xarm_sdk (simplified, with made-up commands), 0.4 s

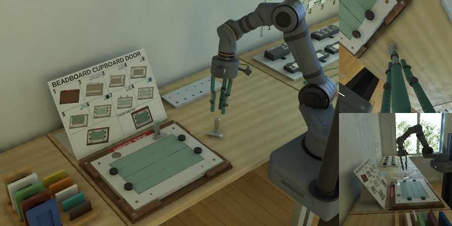R 487 71 889, -10 19 -98, 99 1 -10, 33. Base. Camera -551 1122 1906, 64 -50 -58, -62 -79 0
arm.set_servo_cartesian([487.2, 71.5, 888.7, -174.0, -10.8, 89.4])
arm.set_gripper_position(217)
base.move(0.0, 0.0, 0.0)

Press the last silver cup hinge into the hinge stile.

arm.set_servo_cartesian([484.0, 75.9, 873.8, -180.4, -0.2, 89.5])
base.move(0.0, 0.1, 0.0)
